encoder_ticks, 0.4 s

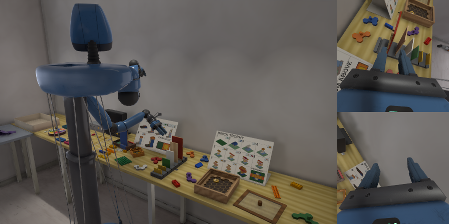R joints -41 74 61 -14 -83 133, 704 257 635, 74 32 -59, 67 -27 69, 70. L joints -15 23 84 47 -85 121, 569 -87 229, 8 -78 -62, -99 -15 7, 32. Torso joints 747. Base. Camera -803 -1142 881, 78 57 -26, 59 -81 -1
1580,2895,2739,1885,1101,3567,70,1875,2306,3006,2588,1080,3427,32,747,0,0,2048

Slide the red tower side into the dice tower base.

1579,2895,2739,1884,1101,3567,70,1841,2374,2882,2635,1124,3309,32,747,0,0,2048
